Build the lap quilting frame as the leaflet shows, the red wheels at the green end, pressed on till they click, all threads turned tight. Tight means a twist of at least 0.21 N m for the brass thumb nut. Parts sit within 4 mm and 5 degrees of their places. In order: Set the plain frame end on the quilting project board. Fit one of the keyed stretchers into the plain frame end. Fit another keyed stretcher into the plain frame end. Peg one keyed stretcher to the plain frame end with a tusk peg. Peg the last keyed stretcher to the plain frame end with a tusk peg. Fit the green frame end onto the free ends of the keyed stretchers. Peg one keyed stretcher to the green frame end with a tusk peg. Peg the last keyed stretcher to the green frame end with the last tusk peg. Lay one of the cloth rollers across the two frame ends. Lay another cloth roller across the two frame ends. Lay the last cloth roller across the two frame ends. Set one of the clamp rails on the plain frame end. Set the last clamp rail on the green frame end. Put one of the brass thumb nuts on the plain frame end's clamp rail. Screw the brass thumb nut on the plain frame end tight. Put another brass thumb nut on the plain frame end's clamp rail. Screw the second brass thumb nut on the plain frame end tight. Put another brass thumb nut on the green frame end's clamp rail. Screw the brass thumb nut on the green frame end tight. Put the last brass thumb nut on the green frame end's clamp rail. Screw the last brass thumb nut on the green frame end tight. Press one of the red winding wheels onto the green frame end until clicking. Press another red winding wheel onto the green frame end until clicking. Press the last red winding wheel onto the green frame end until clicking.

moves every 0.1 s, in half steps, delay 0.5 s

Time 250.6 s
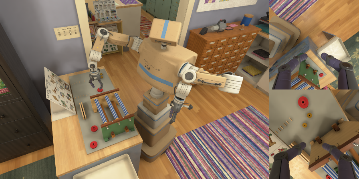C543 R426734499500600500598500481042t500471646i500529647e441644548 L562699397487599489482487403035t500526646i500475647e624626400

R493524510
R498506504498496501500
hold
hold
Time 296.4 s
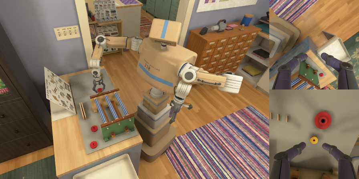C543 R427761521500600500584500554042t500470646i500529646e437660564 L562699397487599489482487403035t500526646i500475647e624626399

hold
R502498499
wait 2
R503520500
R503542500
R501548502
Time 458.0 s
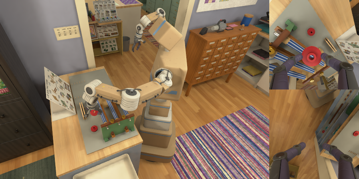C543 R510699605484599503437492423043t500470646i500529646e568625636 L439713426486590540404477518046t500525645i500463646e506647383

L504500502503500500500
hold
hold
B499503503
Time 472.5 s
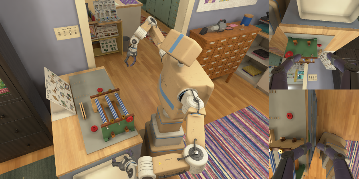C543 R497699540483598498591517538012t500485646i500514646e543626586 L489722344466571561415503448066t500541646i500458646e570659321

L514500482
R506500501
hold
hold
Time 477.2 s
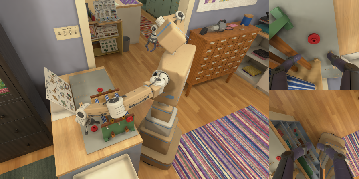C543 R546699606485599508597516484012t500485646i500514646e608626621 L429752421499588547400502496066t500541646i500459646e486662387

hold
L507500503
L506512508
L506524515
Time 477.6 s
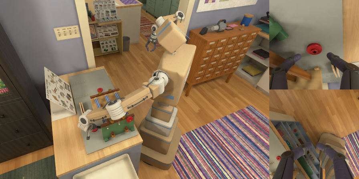C543 R546699606485599508597516484012t500485646i500514646e609626621 L430763420499588547400501496066t500541646i500459646e484670389

L507532520
L507532520
L508530519
L509524513
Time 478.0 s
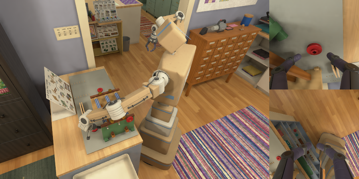C543 R546699606485599508597516484012t500485646i500514646e608626621 L430764421499588547400501495066t500541646i500459646e484671390

L509512509
hold
hold
Li500500501
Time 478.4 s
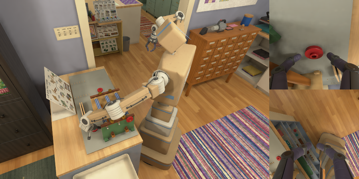C543 R546699606485599508597516484012t500485646i500514646e608626621 L430770424499588547400501496066t500541646i500459646e483674393

Lt500495500i500505501
hold
hold
Lt500495500i500505500
Lt500495500
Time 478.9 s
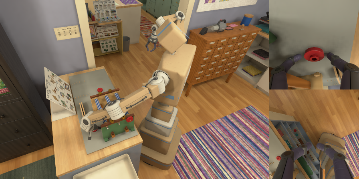C543 R546699606485599508597516484012t500485646i500514646e608626621 L430772425498588547400500495066t500541646i500459646e483676394

hold
L510504503t500495500i500501500
Lt500495500
hold
Lt500495500i500501500
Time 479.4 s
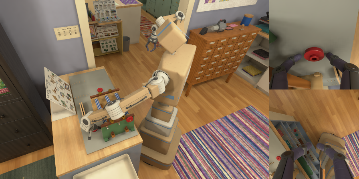C543 R546699606485599508597516484012t500485646i500514646e608626621 L429772425498588547400500495063t500539646i500459647e483676394

Lt500495500i500501500
hold
Lt500495499i500501500
Lt500499499
Lt500489498i500516498
Lt500478495i500532493
L510498500t500470491i500542487
L510478500t500471491i500535488
L508452501500496497500t500470490i500536487
L501432509502482486500
L495426516504468472500i500539485
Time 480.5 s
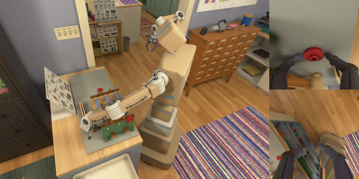C543 R546699606485599508597516484012t500485646i500514646e608626621 L429772426498588547400500496054t500534645i500464646e483676394

L490434524509458461500t500473491
R504500499 L490442530510450456500e454504597
L490444534510446453500e459510604
L495442534508448453500
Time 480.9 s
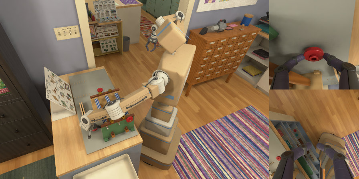C543 R546699606485599508597516484012t500485646i500514646e608626621 L429768426498588547400501495046t500530645i500468646e483673392

L502442533505448452500
L509444533505450452500
L513444532504452450500
L519444533502452449500
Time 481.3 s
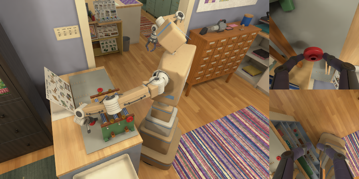C543 R546699606485599508597516484012t500485646i500514646e608626621 L426754430505585553409526467046t500529645i500467646e478669399

L523446532501454447500e497496517
L527444534500454446500e499486508
L532444531498456447500e499484508
L535444531497456445500e495490516
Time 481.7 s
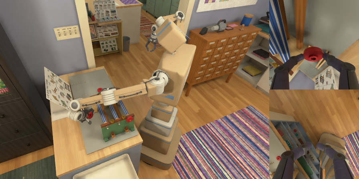C543 R546699606485599508597516484012t500485646i500514646e609626621 L422741437514578561447558438046t500529645i500467646e473669415

L539446531496456444500e498488511
L542446531496458444500e499486508
L546444529496460444500e497486507
L549446526494462440500e501486504
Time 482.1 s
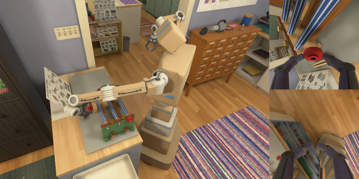C543 R546699606485599508597516484012t500485646i500514646e609626621 L424730444522571567495569428045t500529645i500467646e473663415

L554446523493464439500e502486499
L558448522491464440500e502488499
L558452522491468443500e505492496
L555454522491470443500e500498490
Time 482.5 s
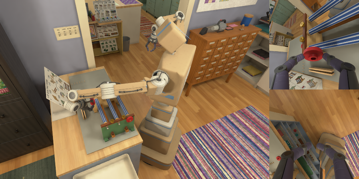C543 R546699606485599508597516484012t500485646i500514646e609626621 L430718451528563572544558432045t500529645i500467646e474656412

L547466518494478455500e504504495
L537476513497484468500e498508501
L524488510498492484500
L516496505
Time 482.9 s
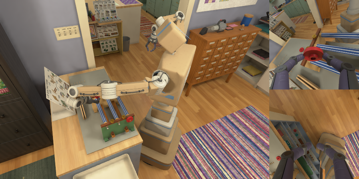C543 R546699606485599508597516484012t500485646i500514646e609626621 L439707455535554577579527445045t500529645i500467646e477650405

hold
hold
hold
B502498505
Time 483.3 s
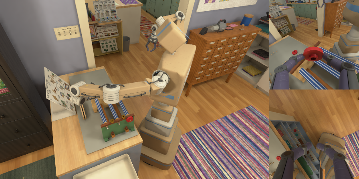C543 R546699606485599508597516484012t500485646i500514646e609626621 L446700458538548579590502456045t500529645i500467646e479650399

B504496515
B507493526
B510490537
B513487546
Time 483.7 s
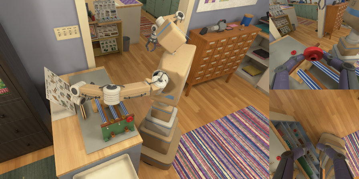C543 R546699606485599508597516484012t500485646i500514646e609626621 L446700458538547580590500457045t500529645i500467646e480650399

B516484556
B519482564
R504500499 B521481569
B523479576
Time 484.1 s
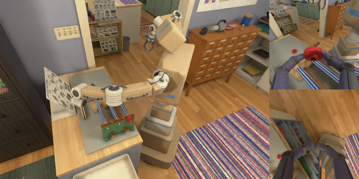C543 R539699607485599507598516489012t500485646i500514646e603626624 L447700454534547582592500462045t500529645i500467646e483650397

B523478580
B524478582
B525478583
B524478581
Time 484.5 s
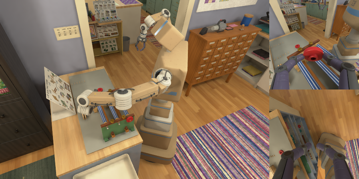C543 R517699607484599504599516506012t500485646i500514646e579626634 L452700441520547586597500477045t500529645i500467646e495650391

B522479578
L485506503 B522480576
B521481571
L499498496500498500500 B519482564
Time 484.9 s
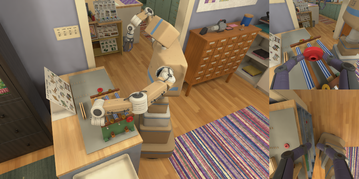C543 R486699602483599500594516529012t500485646i500514646e541626642 L463700425499547588600500501045t500529645i500467646e515650387

L505494496 B516485556
B514487546
B511490537
B507493526
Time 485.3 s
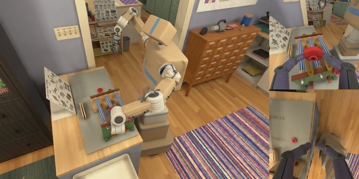C543 R455700588484599496584515551012t500485646i500514646e491625637 L476700412477547585597499526045t500529645i500467646e536650389

B504496515
hold
hold
hold
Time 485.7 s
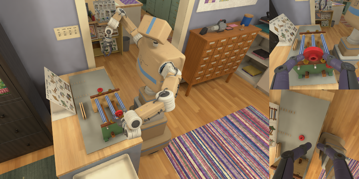C543 R440700576485599494576516563012t500485646i500514646e468625631 L485700404464547581591500540045t500529645i500467646e548650391

hold
hold
R501506502e486522498 L502504503e494508502
R501520502e482544498 L502520503e494522502
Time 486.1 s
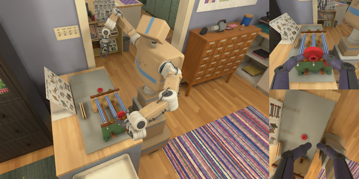C543 R437699574485599493574516565012t500485646i500514646e464625630 L487700403462547580590500543045t500529645i500467646e550650392

R502536503e486552498 L502536503e493538500
R502550503e490550497 L501548504e494550499
R501548502e495546496 L502546503e494548499
R503542500e496544498 L502542503e494546499
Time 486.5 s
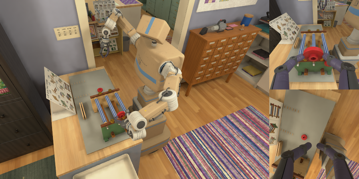C543 R437700574485599493574516565012t500485646i500514646e464625629 L487700403462547580590500543045t500529645i500467646e550650392

R503540500e498542497 L502538503e494544499
R502538503e498540497 L502536503e496542501
R502530503e500538497 L502528503e496536501
Re500524497 L502514503e496522501
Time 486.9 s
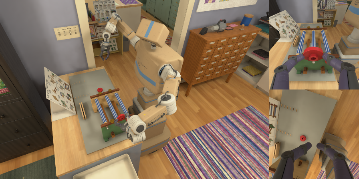C543 R437710574485599494574516565012t500485646i500514646e461638630 L487710403462547580590500543045t500529645i500467646e550660391

hold
L502496503
R501500502
hold
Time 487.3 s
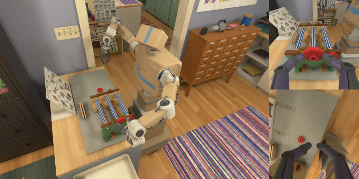C543 R437718574485599493574516565012t500485646i500514646e462646630 L487718403462547580590499543045t500529645i500467646e550669391

R502500499
R504506478495502496500e495490484 L497510510
R505512449491504491500e487482468 L490526517502502499500e496524498
R503518419486508488500e472488451 L490534520e504530495
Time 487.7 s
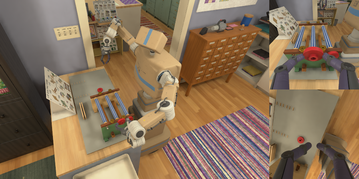C543 R438718574485599493574516565012t500485646i500514646e462647630 L487719403462547580590500543045t500529645i500467646e550669391

R503524399481510484500e461500442 L491530519502500499500e511528495
R505528388479510481500e454514437 L495518514
R506526389479510481500e454524437
R507526391480510482500e457528437
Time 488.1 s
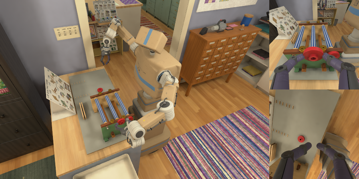C543 R438720569488599491576515563012t500485646i500514646e461645627 L486722405463547580591499542045t500529645i500467646e550672391

R506526389479510481500e460530435
R506528389479510481500e465534434
R506528389480510480500
R505528390480510480500
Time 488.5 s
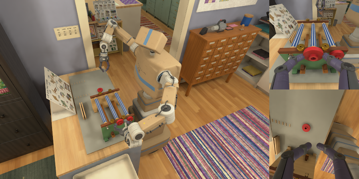C543 R439725549498598481581513557012t500485646i500514646e454646617 L485726407464546581591498542045t500529645i500467646e551676390

R505526390480510480500
R509526400483508483500
R514524411486506488500
R518518433
